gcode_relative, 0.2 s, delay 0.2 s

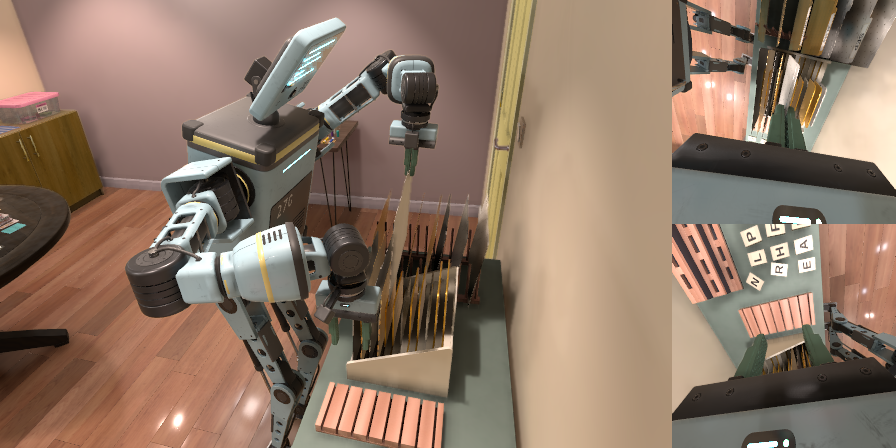R 419 -416 1075, 0 1 -100, -99 -10 -1, 50. L 425 34 1245, -6 1 -100, 99 10 -6, 2. Base. Camera 647 -995 1686, -34 80 -49, 93 36 -5

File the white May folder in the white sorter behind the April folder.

T2 G91 G1 X0.1 Y0.5 Z-10.8 A0.0 B0.0 C0.0 S0.0
